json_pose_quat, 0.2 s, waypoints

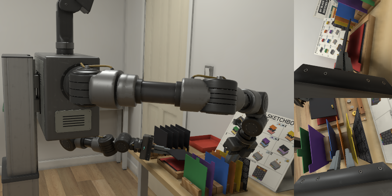R 618 -276 114, -1 50 -86, 100 -2 -2, 16. L 510 25 67, 85 -52 -13, -15 0 -99, 3. Base. Camera -143 -1144 544, 41 89 -17, 91 -41 3
{"right": {"position": [0.618, -0.276, 0.114], "rotation": [0.191, -0.690, -0.675, -0.177], "gripper": 0.016}, "left": {"position": [0.510, 0.025, 0.067], "rotation": [0.300, -0.392, 0.641, -0.588], "gripper": 0.003}, "base": [0.000, 0.000, 0.000]}

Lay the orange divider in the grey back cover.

{"right": {"position": [0.617, -0.275, 0.114], "rotation": [0.191, -0.690, -0.675, -0.178], "gripper": 0.000}, "left": {"position": [0.510, 0.024, 0.047], "rotation": [0.296, -0.396, 0.643, -0.585], "gripper": 0.000}}
